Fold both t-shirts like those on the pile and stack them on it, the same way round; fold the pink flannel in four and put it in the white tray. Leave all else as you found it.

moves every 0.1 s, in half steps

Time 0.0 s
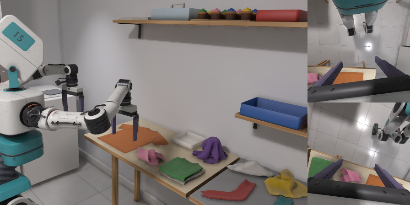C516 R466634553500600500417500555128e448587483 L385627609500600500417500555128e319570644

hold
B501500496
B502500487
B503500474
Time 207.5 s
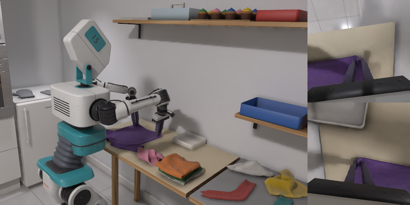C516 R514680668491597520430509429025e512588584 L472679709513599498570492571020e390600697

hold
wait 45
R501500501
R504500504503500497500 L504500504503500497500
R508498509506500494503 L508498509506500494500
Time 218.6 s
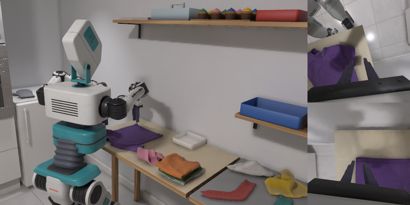C516 R471672713505599509563504422033e482591634 L418667678507600496438507578039e339588686

R499512503498478494500 L499518461494478502500
R496512502495480493500 L500518465494480502500
L500510480496488502500
L499504494498496501500
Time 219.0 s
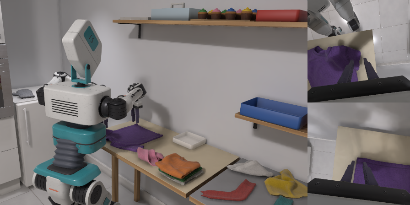C516 R471674713507599507571500429033e479593636 L418670672506600494429508570039e340589686

R503500501 L501500497
hold
R500500500500498500500
hold
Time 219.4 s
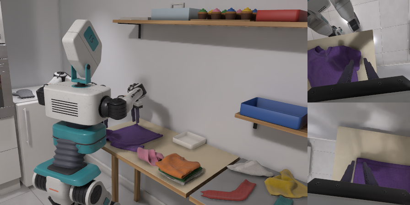C516 R471674713507599507571500430033e479593636 L418670672506600494429508570039e340589686

hold
R500508500 L499512498499500498500
R500514500498502501497 L497524497497500497497
R500518500 L497528497
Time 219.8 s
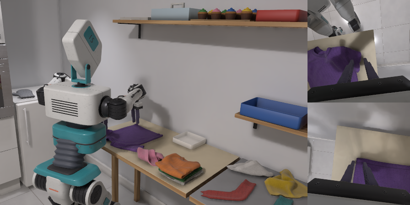C516 R471676713507600507571500429033e478594636 L417673672507599493429510570039e340591686

R500518500497500499500 L499526498499500498500
R503518501 L498528496499500498500
R501516502498500501500 L497526497
R500514500 L498518496499500498500
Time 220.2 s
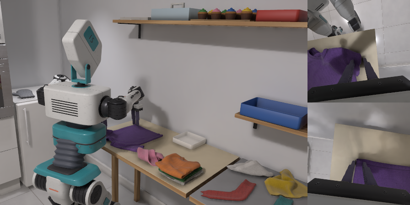C516 R471679714507600505571499430030e476598637 L417679671508599492429511570036e339594686

R500508500 L499508498
R502506499 L500506500
R500506500 L500506500
R500506500 L500506500
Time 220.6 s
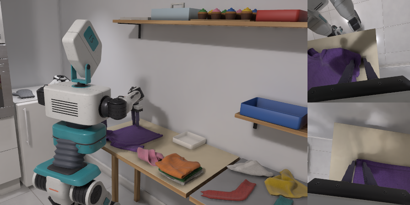C516 R471681714507600505571499430030e475599637 L417680671509599492429512570036e339595686

R500506500500500500497 L500506500500500500495
L502504499e504496500
R503504497500500500493 L504502498501500502491e509490500
L503502497e509494500
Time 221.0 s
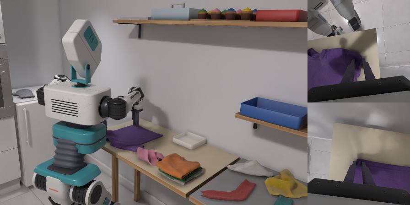C516 R472681713507600505571498430023e476599637 L417681670508599492429511570027e340594686

R503504497500500500497 L503502497501500502496e509498500
L503502497e509504500
R504504498500500500497 L504502498501500502496e509500500
R503504497 L504502498e511498500
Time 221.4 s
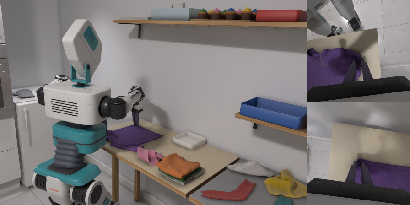C516 R472681713508600505571498430017e477598636 L418681670507599493429510570019e341594686

R503504497500500500496 L503502497501500502497e509502500
R505504496 L503504497503500501500e509502500
R504506498500500500497 L503504497503500501496
R505504496 L503504497501500502500
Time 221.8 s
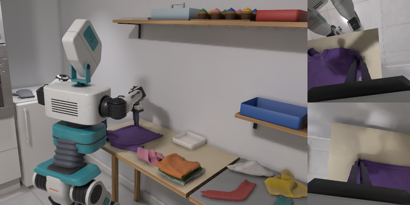C516 R473681712508600505571498430010e478598636 L418681669507600494429509570013e343594687

R503504497500500500497 L504504498501500502496
R506504498 L503504497501500502500
R504506498500500500503 L503506497
L502504499501500502500
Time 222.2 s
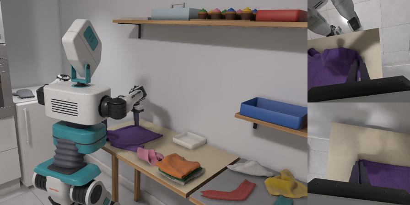C516 R473681712508600506571499430005e480597635 L419681669505600495429507570009e344594687

hold
hold
R502504499498500501497 L500504500500500500497
L500506500500500500505
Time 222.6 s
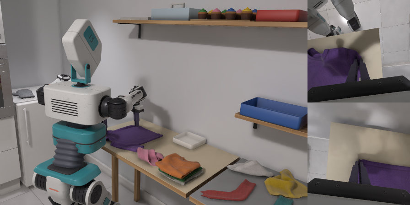C516 R474681711507600505571498430006e479597636 L419681669505600495429507570009e345594687

hold
R502504499500500500507
hold
hold
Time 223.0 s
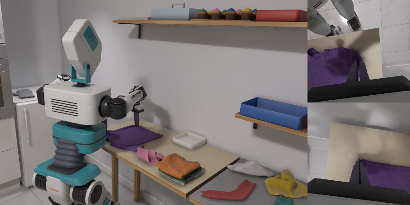C516 R474681711507600505571499430004e480597635 L419681669505600495429507570007e345594687

R500504500500500500495 L500504500500500500490
hold
hold
hold
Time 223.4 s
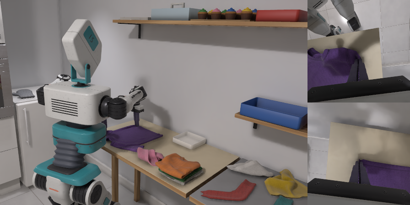C516 R474681711507600505571499430004e480597635 L419681669505600495429507570004e345594687

hold
hold
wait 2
R502496499503500501500 L504492494501500502500
R505486496504500505500 L509478490502500504500
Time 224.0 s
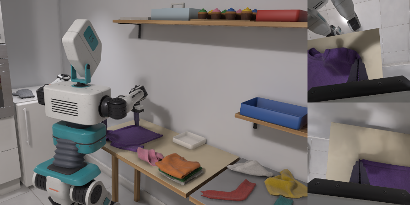C516 R474681711507600506571499430003e481596635 L419680668505600496429507570003e345593686

R507480495506498508500 L512470488504500505500
R507478495508498508500 L512470488504500505500
R506480493507500506500 L512472488504500505500
R506482493505500507500 L512476488504500505500
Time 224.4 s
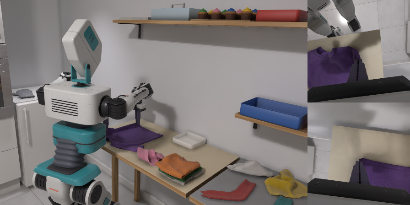C516 R475676710502599511571507430003e490591631 L423673665501600499429501570003e351589686

R506486493506498508500 L514480487503500503500
R506488493506498508500 L514482487503500503500
R508490494508500508500 L515484485504500505500
R508492492508500509500 L517484484505500507500
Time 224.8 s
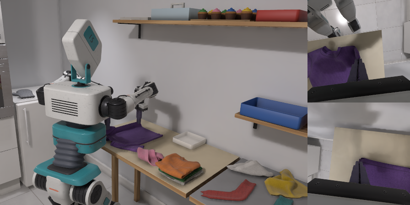C516 R477673708496599516571514431003e497588627 L425669662498600502429498570003e357586685

R509492492509498511500 L519486483505500507500
R509492492508498509500 L518488481507500506500
R509492490508500509500 L518490481507500506500
R509494490510500509500 L520490481507500506500e541482484
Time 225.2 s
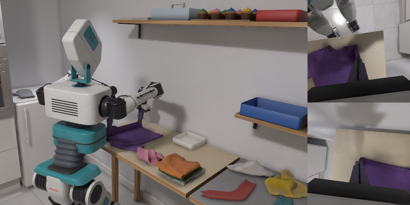C516 R479671706488596524570525433003e505587621 L430666658493600507429490570003e366584683

R509496492511498510500e533496470 L520492481505500507500
R509498492509498511500 L518496481505500507500
R508500492508498509500 L519500483506500504500
R507504491508498509500 L516504482506500504500
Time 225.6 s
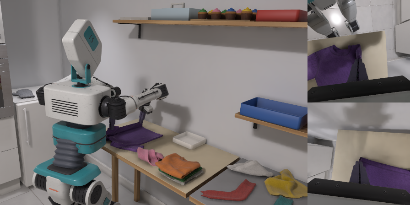C516 R481671704481593530569535437003e512587615 L434666654489599511430484569003e375581679

R509504490508500509500 L517506484504500505500
R509504492508500509500 L519508483504500505500
R510506493508498509500 L516510482505500507500
R508506492508498508500 L516512482507500506500
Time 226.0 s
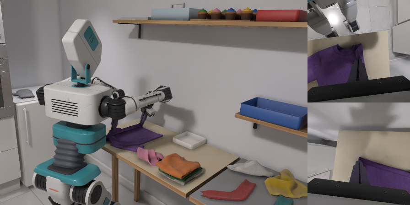C516 R483672702474590536567543439003e518590609 L438668650484598515430478568003e383582675

R508508492508500508500 L517512484506500504500
R506508493508500509500 L515512485504500505500
R508508492508498509500 L513514486504500505500
R508508492507498506500 L512516488503500503500
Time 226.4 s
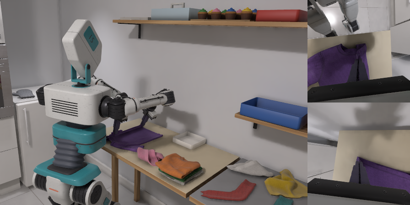C516 R484674701469586541564550442003e522593604 L441670647481597518431474568003e391584671

R507510495507500506500 L510518489503500503500
R505512496507500506500 L510518489503500503500
R504514494505500507500 L513520490503500503500
R505512496504500505500 L509522492503500503500
